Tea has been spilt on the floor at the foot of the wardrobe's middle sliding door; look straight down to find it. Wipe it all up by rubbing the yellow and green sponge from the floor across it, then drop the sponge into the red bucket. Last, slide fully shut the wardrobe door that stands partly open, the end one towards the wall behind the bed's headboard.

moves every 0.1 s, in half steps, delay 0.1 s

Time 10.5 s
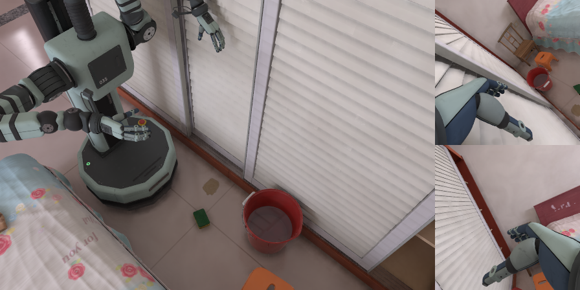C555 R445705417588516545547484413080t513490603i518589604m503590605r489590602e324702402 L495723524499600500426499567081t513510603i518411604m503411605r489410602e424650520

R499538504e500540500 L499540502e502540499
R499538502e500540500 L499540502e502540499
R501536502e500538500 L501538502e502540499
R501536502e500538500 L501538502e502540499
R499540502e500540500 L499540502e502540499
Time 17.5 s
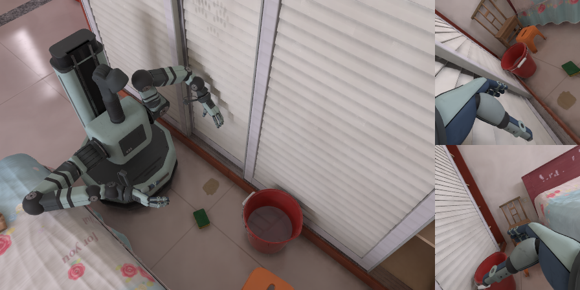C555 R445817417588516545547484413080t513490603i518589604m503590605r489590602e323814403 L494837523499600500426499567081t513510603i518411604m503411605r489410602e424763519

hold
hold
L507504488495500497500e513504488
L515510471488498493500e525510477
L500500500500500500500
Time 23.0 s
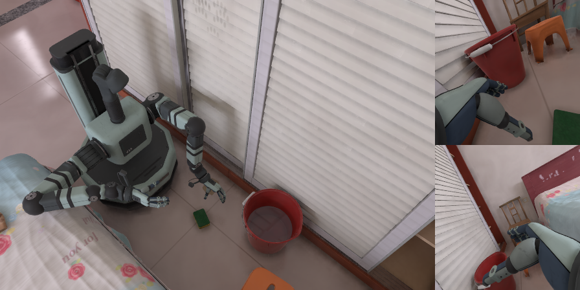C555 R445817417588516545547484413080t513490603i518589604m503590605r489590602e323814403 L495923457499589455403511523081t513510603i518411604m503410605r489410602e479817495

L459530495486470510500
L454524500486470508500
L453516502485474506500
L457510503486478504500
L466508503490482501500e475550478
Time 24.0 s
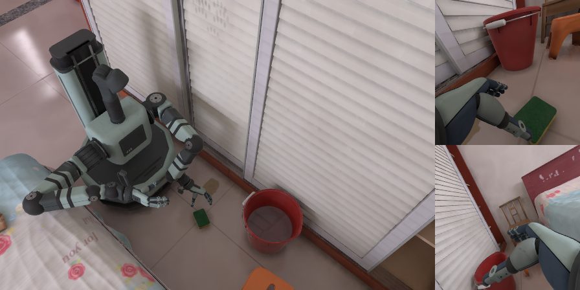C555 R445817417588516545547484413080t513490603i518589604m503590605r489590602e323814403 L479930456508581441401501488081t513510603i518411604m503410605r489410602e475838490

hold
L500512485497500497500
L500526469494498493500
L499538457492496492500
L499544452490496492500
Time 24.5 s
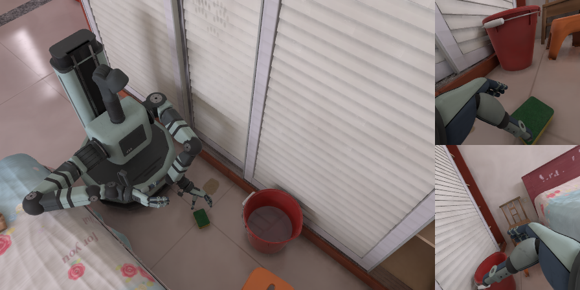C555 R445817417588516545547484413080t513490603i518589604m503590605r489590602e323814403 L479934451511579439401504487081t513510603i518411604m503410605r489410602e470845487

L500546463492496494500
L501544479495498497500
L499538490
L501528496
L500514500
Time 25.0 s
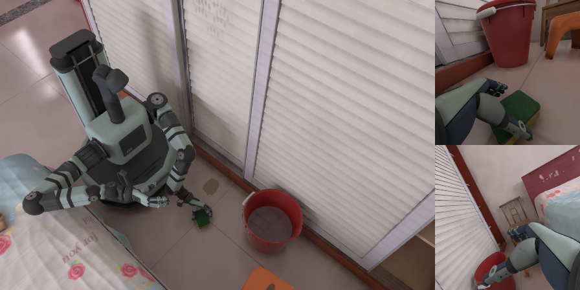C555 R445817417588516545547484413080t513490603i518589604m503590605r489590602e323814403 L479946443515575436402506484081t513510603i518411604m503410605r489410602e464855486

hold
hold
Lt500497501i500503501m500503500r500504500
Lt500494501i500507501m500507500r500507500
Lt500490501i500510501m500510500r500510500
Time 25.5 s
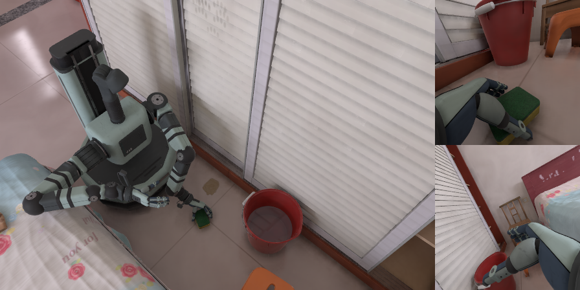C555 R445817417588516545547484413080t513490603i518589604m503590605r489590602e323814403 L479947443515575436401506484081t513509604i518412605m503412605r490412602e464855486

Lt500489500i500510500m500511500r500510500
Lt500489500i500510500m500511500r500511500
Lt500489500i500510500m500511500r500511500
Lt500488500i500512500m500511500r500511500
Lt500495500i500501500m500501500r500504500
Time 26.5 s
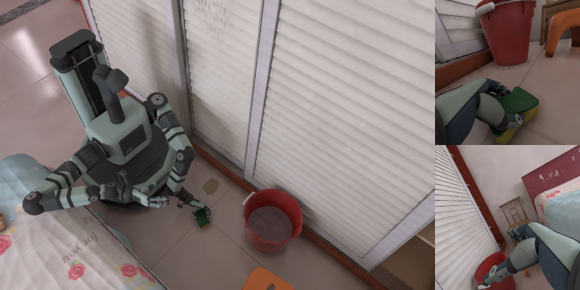C555 R445817417588516545547484413080t513490603i518589604m503590605r489590602e323814403 L479947443515575436401506484041t514485604i518432605m503431605r489432602e464855486

Lt500485497i499510499m500508499r500507500
Lt500486497i500510499r500507500
Lm500506499r500506500
Lt500491498i500506499r500506499
Lt500494499i500504499r500506499
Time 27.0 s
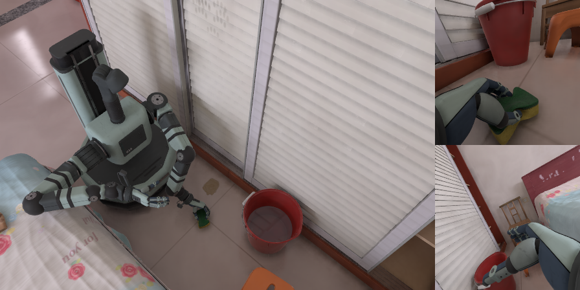C555 R445817417588516545547484413080t513490603i518589604m503590605r489590602e323814403 L479947443515575436401507484031t514480604i518438605m503436605r489436603e464855486

L502490508t499496500i500503500m500503500r500506499
L506474521500502500500t499497500i500502500m500502500
L515468541500506500500t499497500i500501500
L528472563500512500500t499496500
L535480575500516500500t500496500
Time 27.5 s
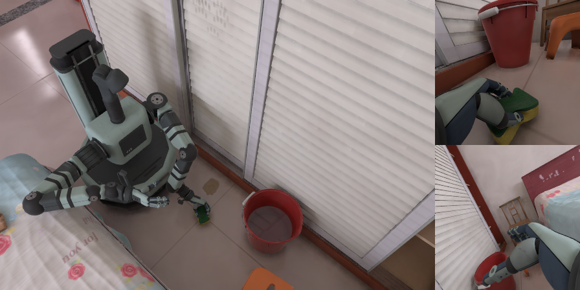C555 R445817417588516545547484413080t513490603i518589604m503590605r489590602e323814403 L481942450513575436401506488037t513486605i518436605m503436605r489439603e471849489

L537486581500518500500
L531494585500514500500i500502500m500501500
L524504587500504500500
L515512587500496500500t499493499m500502500
L511516586500492500500t499492499
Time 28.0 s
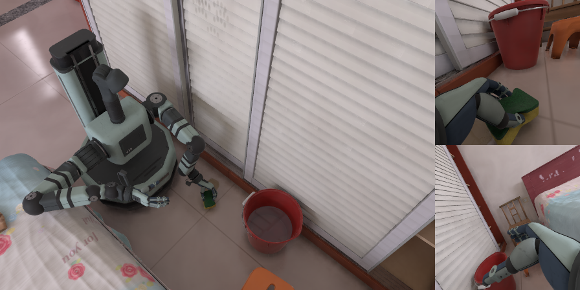C555 R445817417588516545547484413080t513490603i518589604m503590605r489590602e323814403 L489941473507575435400506497040t514488605i518435605m503436605r489439603e480845496

L510520574500492500500t499491499i499504500
L507524554t500490498
L505526532500498500500m500503499
L503524512t499491499
L500516500t499493499i500503499m500502499
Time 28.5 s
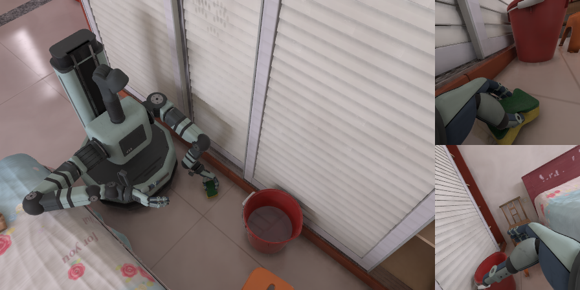C555 R445817417588516545547484413080t513490603i518589604m503590605r489590602e323814403 L492947488510575435400506493039t514487604i517436606m503436605r489439603e482853501

Lt499494500
hold
Lt499489499i500505500m500503500
L500502500t499484497i500507499m500504499
L510502508t500479496i500510498m500506499
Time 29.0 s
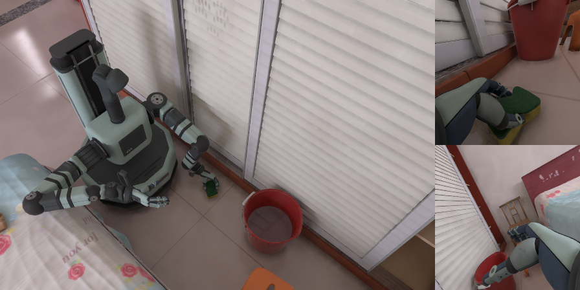C555 R445817417588516545547484413080t513490603i518589604m503590605r489590602e323814403 L492948488510575435400507493040t514488605i517436605m503436605r489439602e481854501

L529504521t499482497i500508499m500505499
L537502536498498501500t499488498i500505499m500503499
L531500545t498492499i500503500m500501500
L509502547t498494499i500502500
L485502544t497495499i500502500m500501500
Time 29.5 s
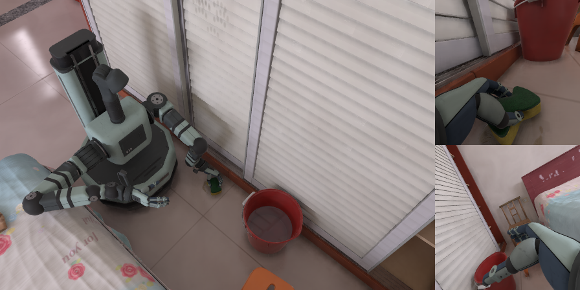C555 R445817417588516545547484413080t513490603i518589604m503590605r489590602e323814403 L498948496510574434401506492034t516485604i518437605m503438605r489441602e479854499

L466502526502500501500t497495500i500502500m500501500
L454504500m500501500
L452504478t498495500i500503500r500501500
L455502463r500501499
L468502451i500504499
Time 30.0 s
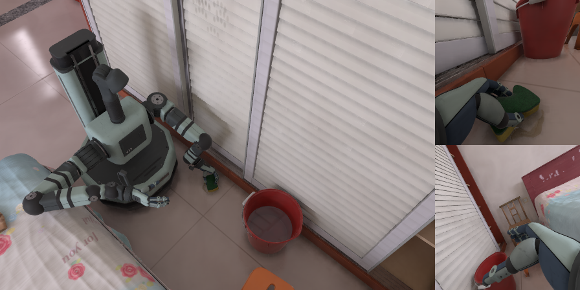C555 R445817417588516545547484413080t513490603i518589604m503590605r489590602e324814403 L489948497510575435401507492039t513486605i518434606m503435606r489436603e486856508

L487502445r501501499
L512502451t500496499r501500500
L534500466t500493499i500505500
L548500487t500487498i500507499m500504499
L550500509t501481497i500509499m500505499r500501500
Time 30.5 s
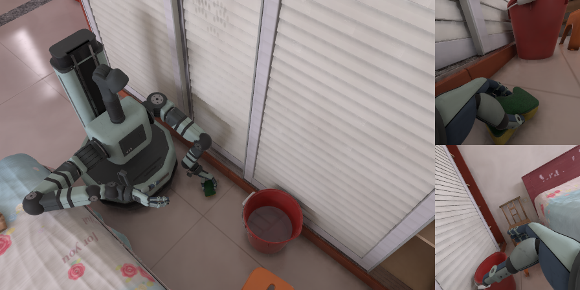C555 R445817417588516545547484413080t513490603i518589604m503590605r489590602e323814403 L491948487509575435400506492041t513489605i518435605m503436606r490435602e481852500

L545500527t501478496i499510498m500506498r500502500
L538500541t501481497i499508499m500504499
L524500549t500488498i500505499m500502499
L507502554t499492499i500503500m500501500
L487504549t499495499i500502500
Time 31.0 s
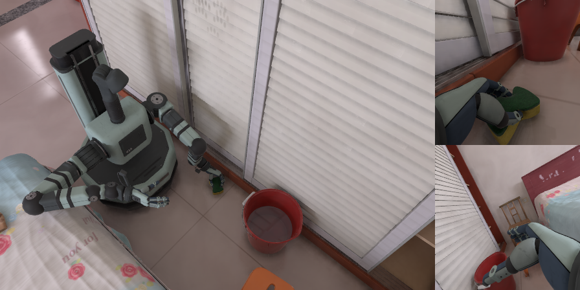C555 R445817417588516545547484413080t513490603i518589604m503590605r489590602e323814403 L500948496509575434400506492032t514482604i518438605m503438605r490436602e479853497

L467502538t498496500i500502500r500501500
L451502519t498496500r500501500
L446504498t498496499m500503499r500501500
L448504477t499496499i500503499m500503499r500501500
L453502463r500501499
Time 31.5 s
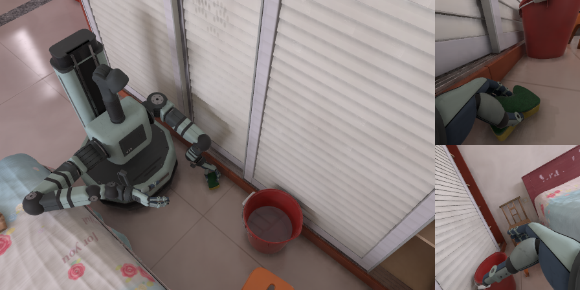C555 R445817417588516545547484413080t513490603i518589604m503590605r489590602e324814403 L491948501510575435401507492038t513485605i518434606m504435606r490433603e485855507

L464502452i500504500r500501499
L476502444t500492499i499507500m500505499
L497502445t500487498i499509499m500506499
L520500451t501484498i499511499m500507499
L536500465t501486498i500509499
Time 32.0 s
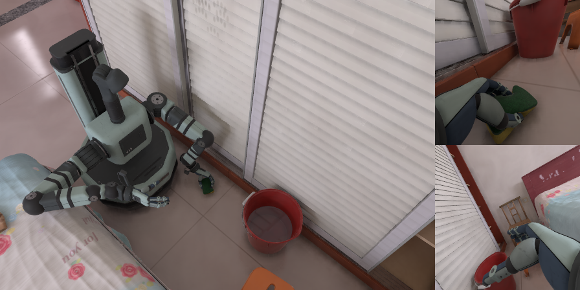C555 R445817417588516545547484413080t513490603i518589604m503590605r489590602e323814403 L486948489510575435401506492036t512484604i517436605m503437605r489433602e486853507

L548502485t501490498i500506499m500504499
L540500495t501493499i500503500m500502500
L520498497t501495500i500502500m500501500
L507500496t501495500
Li500502500m500501500
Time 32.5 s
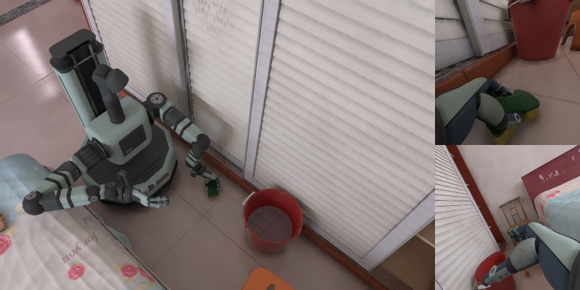C555 R445817417588516545547484413080t513490603i518589604m503590605r489590602e323814403 L494948487509575435400505492036t512486605i517437606m503438605r490434602e482850501

Lt500494500m500501500
L504490493i500502500
L512468484498498499500t500494499
L522446473498496499500i500502499
L527430464498494499500r500500501
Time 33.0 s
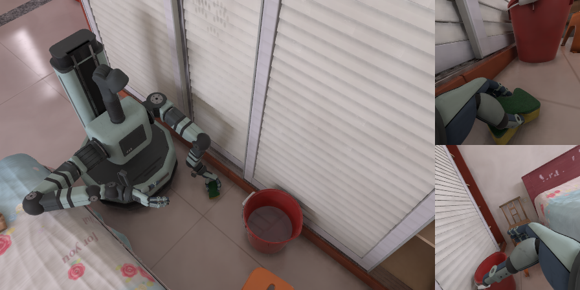C555 R445817417588516545547484413080t513490603i518589604m503590605r489590602e323814403 L496944485510575434401506491040t512489605i517436606m503436606r489433602e485844501

L533422456496490499500t501492499
L537422453494490500500t501487499i500506500m500504499r500501500e523428525
L536422451494490500500t501483498i500508499m500505499e512434520
L535420453496492499500t501482497i500508499r500502499
L535418459495494497500t501487498i500506499
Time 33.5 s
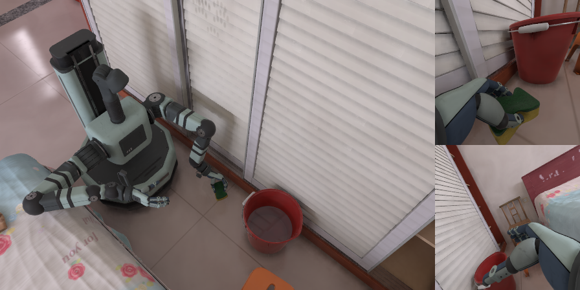C555 R445817417588516545547484413080t513490603i518589604m503590605r489590602e323814403 L506923472517572432402506482035t512484605i518438605m503436606r489432602e489824507

L532414466496498499500t501492499i500503500m500503499r500501500
L530410473496502499500t500495499i500502500
L527406478498506499500t500496499
L528406480498506501500t500496499i500502499
L528404480498508501500t500495499m500503499r501500500
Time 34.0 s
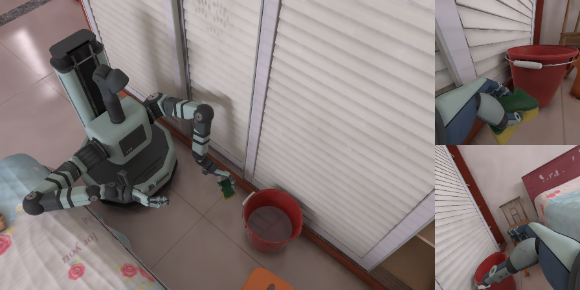C555 R445817417588516545547484413080t513490603i518589604m503590605r489590602e323814403 L514898464517570430402507483036t513485605i518437606m503436606r489432602e485800514

L530408479498508501500t500495500i500502500
L533416476498506501500i500502500
L542430470498506501500
L552448461498508499500
L563466456499508498500
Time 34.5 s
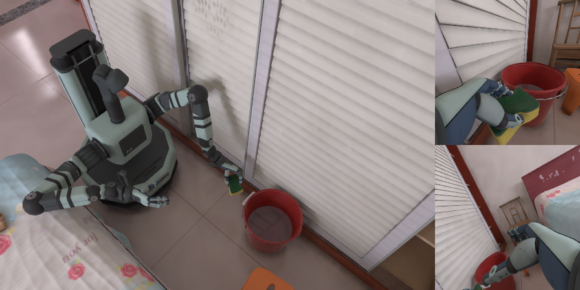C555 R445817417588516545547484413080t513490603i518589604m503590605r489590602e323814403 L524876456512569428401506490040t512488605i518436606m503436606r490431602e481787523

L573482449500506500500
L577492442498506501500t501492499
L577496440498506501500
L577500442499506498500
L575506442499506498500
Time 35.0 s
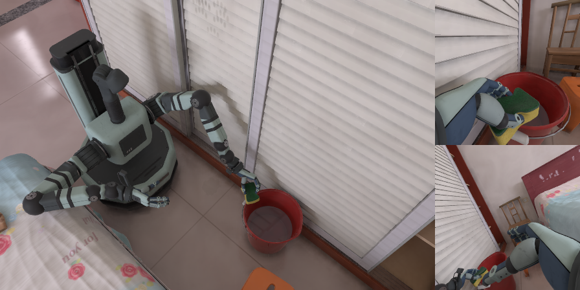C555 R445817417588516545547484413080t513490603i518589604m503590605r489590602e323814403 L544873440507568427400506496039t512487605i518436606m503436606r490431602e485798516

L570516446
L560520453498502501500
L545522461
L532520473
L518516483
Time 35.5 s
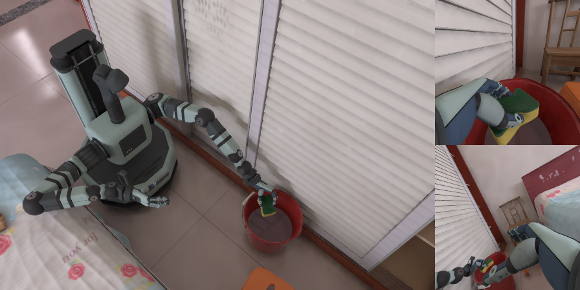C555 R445817417588516545547484413080t513490603i518589604m503590605r489590602e323814403 L561878427505568427400506500039t513487605i518436606m503436606r490431602e488818507

L506506492
L502500499
hold
hold
hold
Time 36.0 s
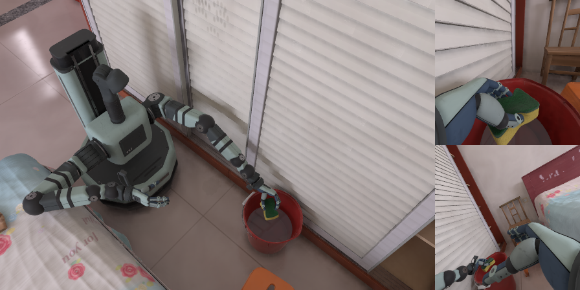C555 R445817417588516545547484413080t513490603i518589604m503590605r489590602e323814403 L562880425505568427400506499039t513487605i518436606m503436606r490431602e488821506

hold
hold
L501498502
hold
hold
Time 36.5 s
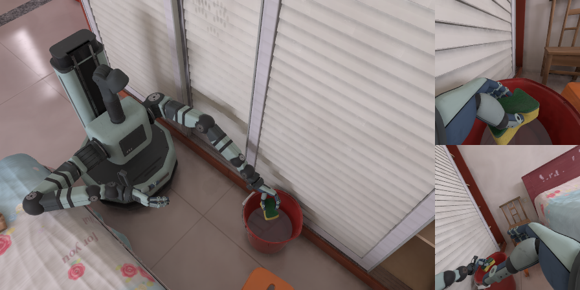C555 R445817417588516545547484413080t513490603i518589604m503590605r489590602e323814403 L563880426505568427400506499039t513487605i518436606m503436606r490431602e488821506

hold
Lt500498500i500499500m500499500r500497500
Lt500507500i500490500m500490500r500492500
Lt500514500i500484500m500484500r500488500
Lt500514499i500485499m500486499r500490500
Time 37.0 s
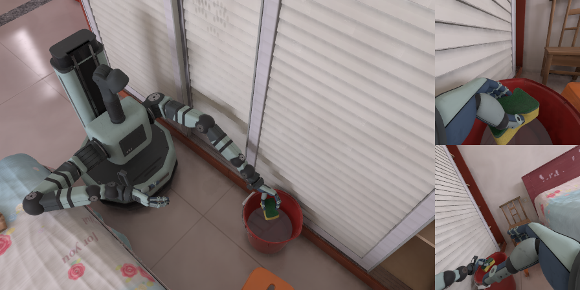C555 R445817417588516545547484413080t513490603i518589604m503590605r489590602e323814403 L563880426505568427400506499051t512493605i518429606m503429606r490426603e488821506

Lt501511499i500489499m500490499
Lt500505499i500496499m500496499
Lt500501500i499500500m500499500
Li500502500m500501500
hold
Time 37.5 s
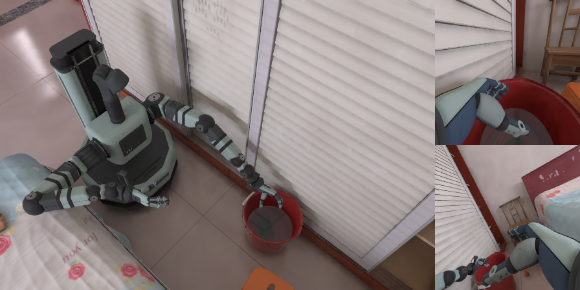C555 R445817417588516545547484413080t513490603i518589604m503590605r489590602e323814403 L563880426505568427400506499075t513504604i518417605m503417605r490418603e488821506

Lt500499500
hold
hold
hold
hold
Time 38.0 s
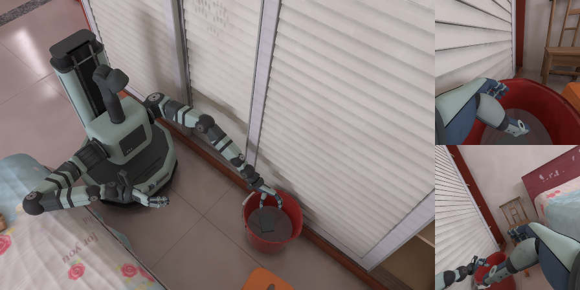C555 R445817417588516545547484413080t513490603i518589604m503590605r489590602e323814403 L563880426505568427400506499073t513503604i518418605m503418605r490418603e488821506

L487476514
L475456530500498500500t500501500i500499500r500499500
L460448544498492501500m500499500
L442460555498484501500
L430468561496478501500t500502500i500498500m500498500r500498500
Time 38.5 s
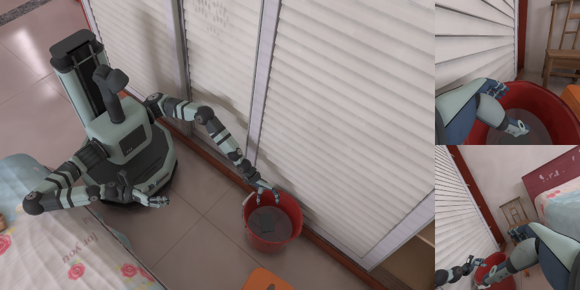C555 R445817417588516545547484413080t513490603i518589604m503590605r489590602e323814403 L556871433508567426400506494074t512504604i518417605m503418605r490418603e486802514

L422478563497474503500t500501500i500499500m500499500e468424525
L420482565497472503500t500502500i500498500m500497500r500497500e465434518
L420480563495472504500i500500501m500499500r500499500e464446514
L420482563495472504500t500503500i500497500m500497500r500497500
L417484562497470503500t500501500i499500500m500499500r500499500
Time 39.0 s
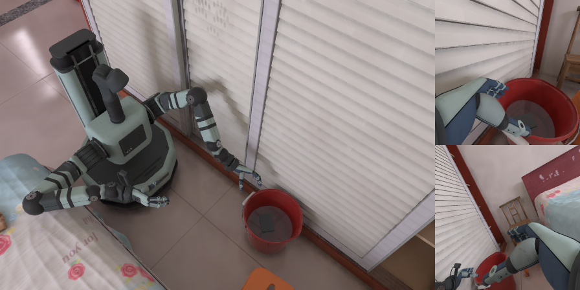C555 R445818417588516545547484413080t513490603i518589604m503590605r489590602e323814403 L535865451525565428405503470079t512507604i518415605m503415605r490415603e477784519

L419482561497470503500t500502499i500498499m500497500r500497500
L422482563495472504500t500501500i500499500m500499500r500499499
L429484565495470504500t500503499i500497499m500497500r500497499
L444484567496468501500
L471490570498466501500r500498500
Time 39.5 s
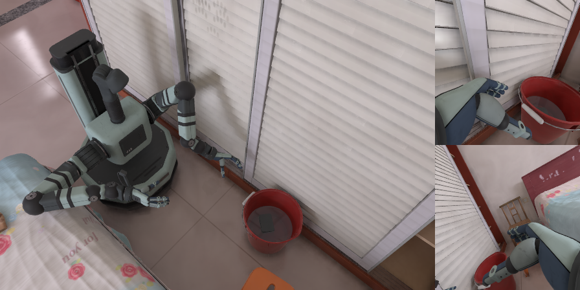C555 R445817417588516545547484413080t513490603i518589604m503590605r489590602e323814403 L515860469542563435416500445081t512510603i518412605m503412605r490412602e463775516

L499496573498464501500
L516500574500464500500
L526500572500466500500
L535502559500474500500
L539502543500482500500
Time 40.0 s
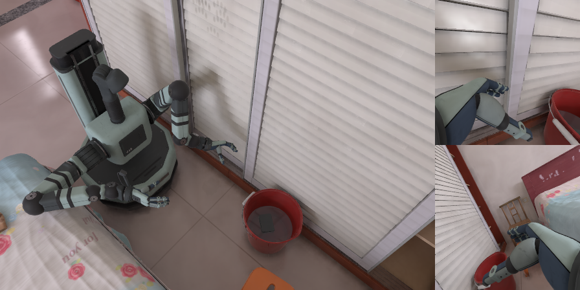C555 R445817417588516545547484413080t513490603i518589604m503590605r489590602e323814403 L518859489561562451437499422081t512510603i517415605m503411605r490410602e463775516

L538500527
L533498516500496500500
L519498507
hold
hold
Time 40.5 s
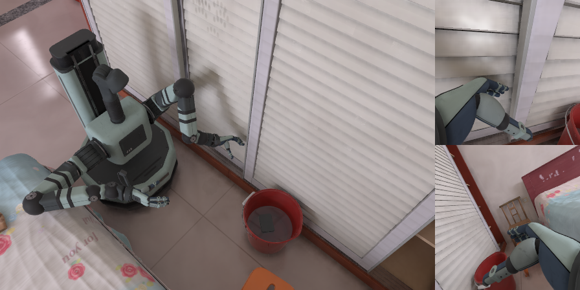C555 R445817417588516545547484413080t513490603i518589604m503590605r489590602e323814403 L526860494564562455443499418081t512510603i517415605m503411605r490410602e467775520

L501500502
hold
hold
hold
hold
